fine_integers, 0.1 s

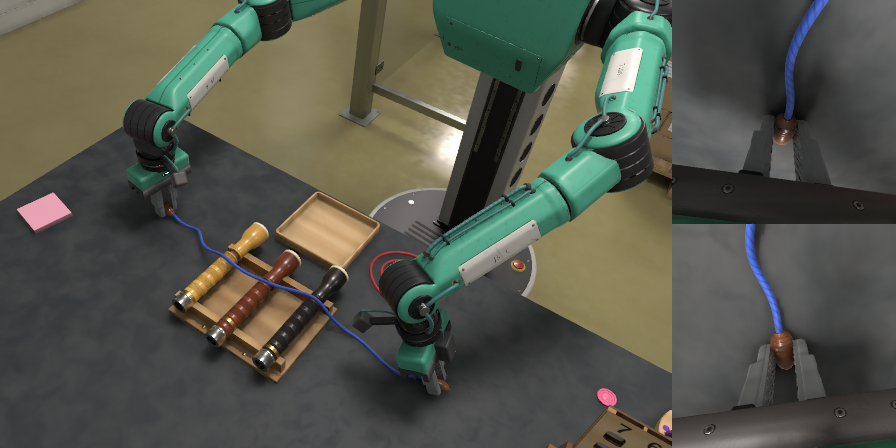R 806 -313 19, 0 0 -100, 100 -3 0, 18. L 763 313 19, -10 38 -92, -97 -24 0, 18. Camera 1279 442 883, -57 -40 -72, -64 77 8
80555,-31292,1853,22532,21858,-39,1797,76304,31347,1883,-22532,17583,4612,1816

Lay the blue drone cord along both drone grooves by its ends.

80584,-31296,1876,22535,21858,-43,0,76303,31334,1867,-22529,17585,4611,0
